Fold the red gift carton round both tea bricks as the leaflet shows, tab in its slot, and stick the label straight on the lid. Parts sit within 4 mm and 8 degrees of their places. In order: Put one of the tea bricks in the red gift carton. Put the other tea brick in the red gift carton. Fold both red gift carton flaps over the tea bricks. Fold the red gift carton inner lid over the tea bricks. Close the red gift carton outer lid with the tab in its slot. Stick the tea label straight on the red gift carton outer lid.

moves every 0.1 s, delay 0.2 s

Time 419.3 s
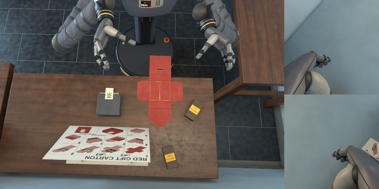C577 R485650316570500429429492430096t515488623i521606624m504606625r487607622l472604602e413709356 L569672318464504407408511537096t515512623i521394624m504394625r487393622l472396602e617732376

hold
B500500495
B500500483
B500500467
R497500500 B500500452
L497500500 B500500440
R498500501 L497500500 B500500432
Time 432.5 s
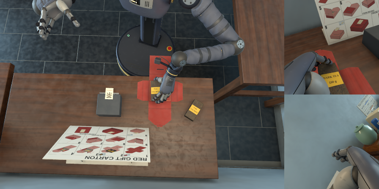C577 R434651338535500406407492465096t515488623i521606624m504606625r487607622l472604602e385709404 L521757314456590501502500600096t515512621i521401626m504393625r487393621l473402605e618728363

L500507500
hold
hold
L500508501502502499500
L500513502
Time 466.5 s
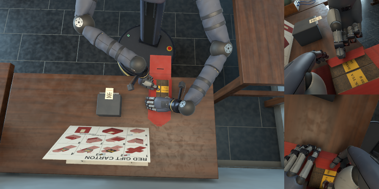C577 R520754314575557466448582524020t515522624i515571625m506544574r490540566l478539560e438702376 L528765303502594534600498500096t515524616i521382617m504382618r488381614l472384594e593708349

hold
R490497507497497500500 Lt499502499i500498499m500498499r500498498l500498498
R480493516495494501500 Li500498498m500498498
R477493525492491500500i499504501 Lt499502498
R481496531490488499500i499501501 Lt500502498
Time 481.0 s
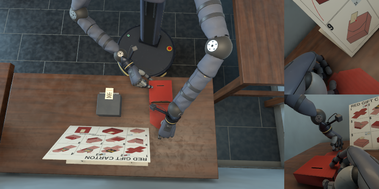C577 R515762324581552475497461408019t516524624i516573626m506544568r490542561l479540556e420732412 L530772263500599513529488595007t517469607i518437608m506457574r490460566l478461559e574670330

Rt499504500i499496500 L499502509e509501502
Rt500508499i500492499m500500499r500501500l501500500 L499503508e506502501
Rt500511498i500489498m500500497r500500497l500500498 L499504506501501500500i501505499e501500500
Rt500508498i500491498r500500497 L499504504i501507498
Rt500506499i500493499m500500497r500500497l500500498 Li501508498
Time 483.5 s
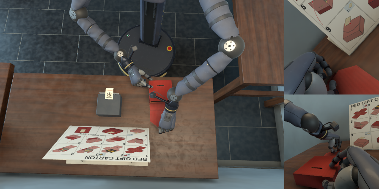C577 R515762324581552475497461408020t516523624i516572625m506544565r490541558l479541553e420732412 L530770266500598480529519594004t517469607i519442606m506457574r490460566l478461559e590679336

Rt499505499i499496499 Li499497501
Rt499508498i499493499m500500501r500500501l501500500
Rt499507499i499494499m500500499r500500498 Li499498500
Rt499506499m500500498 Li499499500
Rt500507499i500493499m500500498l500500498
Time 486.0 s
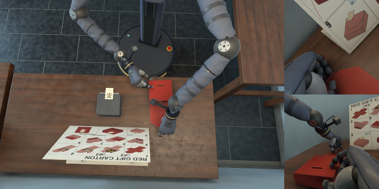C577 R515762324581552475497461408019t516524624i517572625m506544569r490541561l479540556e420732411 L531772266500600502527498596007t517469606i518437608m506457574r490460566l478461559e584676333

Rt499506499i499494499m500500498r500501498l500500498 L500502499
Rr500500499l500500499 L500502499t500498500i500500499
Rt499505499i499495499m500500501
Rt499505499r500499501l500500501 Lt500498500
Rt499504499i499496499m500500502r500499502l501499502 Lt500498500
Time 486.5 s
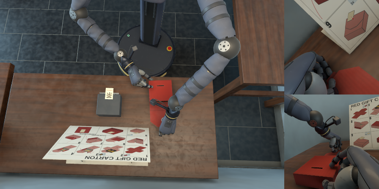C577 R515762324581552475497461408020t516523624i516572625m506544565r490542558l478541552e420732412 L531772265500600502527498596001t517464606i518440608m506457574r490460566l478461559e584676333

Rm500500502 Lt500498500
Rm500500502r500500502l501499502 Lt500498500
Rt500507499i500493499l500500501
Rt500510498i500490498m500500499r499501499l500501499
Rt500511498m500500497r499500497l500501498 Lt500499500
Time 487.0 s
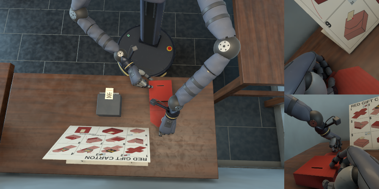C577 R515762324581552475497461408020t516523624i516572625m506544568r490541560l479540555e420732411 L531772266500600502527498596000t517462606i518440607m506457574r490460566l478461559e584676333

Rt500510498r500501497
Rm500500497r500501497l500501498 Lt500502500i500501500
Rt500509498l500501498 Lt501498498i501505498m500500498r500500498l501500499
Ri500491499m500501498 Lt501495497i501508497m500500497r500500497l501500497
Rt500508499 Lm500500497
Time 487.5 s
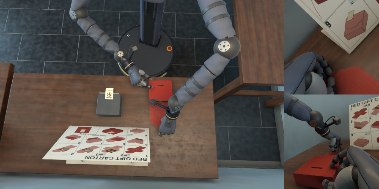C577 R515762324581552475497461408019t516524624i517572625m506544565r490542557l478541552e420732411 L531772265500600502527498596000t517462606i518440607m506457574r490460566l478461559e584676333

Li501504498m500500497r500500497l501500497
Rt499507499i499492499 L500501499t500495498i500503499m500500497r500500497l501499497
Rt499505499i499494499m500500501r500500501l501500501 Lm500500497
Rt499504499i499496499m500499503r500499502l501499502 Lt501494497m500500497r500500497l500500498
Rt499503499i499497499m500499504r500499503l501499503 L500502499i501504499m500500497l500500498
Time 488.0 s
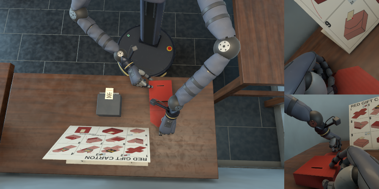C577 R515762324581552475497461408020t516524624i517572626m506545563r490542557l478542551e420732412 L531772266500600502527498596000t518460605i519445606m507457569r490460561l479460555e584676333

Rm500499504r500499503l500499503 Lt501493497m500500497r500499497l500500498
Rt499502500i499498500m500500504r500499503l500499503 Lt501493496i501505498m500500497l500499498
Rt499505499i499495499m500500503 Lt501492496i501506497m500499498
Rt499507499i499493499m500500501l501500500 Li501507497m500499498r500499499l500499499
Rt499506499i499494499m500500498r500501499 Lm500499499l500499499
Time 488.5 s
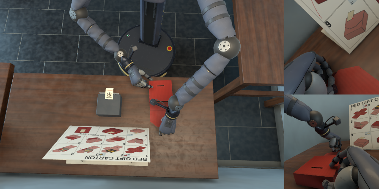C577 R515762324581553475497461408020t516523624i516573626m506544569r490541561l478540556e420732411 L531772266500600502527498596000t518460605i519445607m507457564r490459558l479460552e584676333

Rt499505499i499495499 L500500499t501491496m500499499r499499499
Rt499504499m500500499l500500499 L500494499498500499500r499499499
Ri499496499 L500486501494500499500
Rm500500501r500500501l500500501 L500477504490500500500
Rt500505499i500495499l500500501 L501472509487501500500
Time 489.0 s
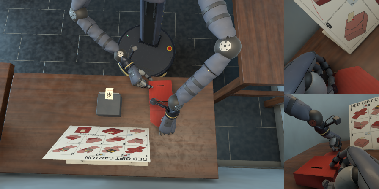C577 R515762324581552475497461408020t516524624i516572625m506544568r490542561l479540555e420732411 L531771266500600501527499596000t518460606i519445607m507455563r490458557l478459551e585676333

Rt500508499i500492499m500500499r500500499l500500499 L500469514484501499500
Rt500510498i500490498m500500497r500500497 L500469519483500499500
Ri500489498l501501498 L499471523483500500500
Ri500490498m500500497r500501497l501501498 L499474526484500500500e520501512
Rt499508499i499491499m500501498l500501498 L499478529486500499500e516499510
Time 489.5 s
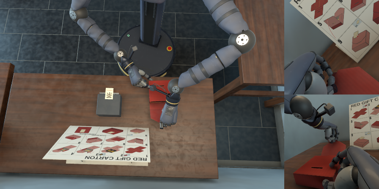C577 R515762324581552475497461408019t516524624i517573625m506544566r490542559l478540554e420732411 L531754271501596472527526592000t518459606i519445607m507455563r490458556l478459551e599675339

Rt499507499i499492499 L498482532487501499500
L498487535488501499500t501491494i502508495r500499499
Rt499505499i499494499m500500501r499500501l500500501 L499492535490500499500
Rt499504499i499495499m500499502r500499502 L498496532492500499500
Rt499503499i499496499m500499503r500499503l501499502 L498499523495500500500
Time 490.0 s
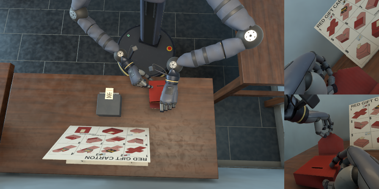C577 R515762324581552475497461408019t516524624i516573626m506545564r490542557l478541552e420732412 L530742287502586448528549582000t519459606i520444608m507455563r490458556l478459551e608676345

Rt499502499i499497499m500499504r500499503l501499503 L499502511
Rm500500504r500499503l501499503 L500503502500501499500
Rt500503500m500500503
Rt500507499i500492499m500500501r500500501
Rt500511498i500488498m500500498r500501498l500500498
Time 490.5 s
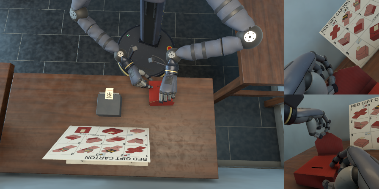C577 R515762324581552475497461408020t516524624i516573625m506544569r490541561l479540556e420732412 L530741295502582442528555579000t520459606i521444608m507455563r490457556l478459551e609679346

Rt500511498m500500497
Rt500509498i500490498m500500497r500500497
Rt500507499i500492499m500500497r500501497l500501498
Rt500506499i500493499
Rt500505499m500501499
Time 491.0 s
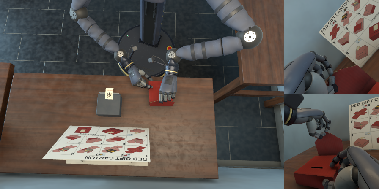C577 R515762324581552475497461408019t516525624i516573625m506544567r490541559l479540554e420732412 L530741295502582443528555579000t520459606i521444608m507455563r490457556l478459551e609679346

Rt499504499i499495499r500500501 Lt500495497i500505497
Rt499503499i499496499m500500502r500499502l501499502 Lt500499500i500501500e498497498
Rt499502500m500499503r500499503 L500500498t500502500i500498500
Rm500499504r500499503l500499503 L500500497t500503500i500497500
Rt500506499i500493499m500500502 L500500497t500505500i500496500
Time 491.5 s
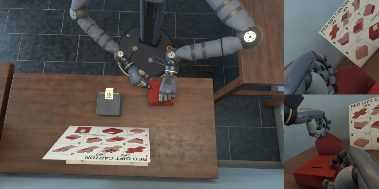C577 R515762324581552475497461408020t516524624i516573625m506544566r490542559l479541553e420732412 L530741295502582443528555579000t520459606i521444608m507455563r490457556l478459551e609679346

Rm500500499r500500499l500501500 L500499497t499509500i499492500m500501503r500501502l500501501
Rl500501498 L498496491504500500500t498515501i497483499m500501507r500503503l500502505
Rm500500498 L496492481510500500500t496523505i495476504m500502507r500502506
Rt499505499r499501499 L495491472515500500500t496519510i496479512m500501507r500501504
L496495464518500501500t496515510m500500505
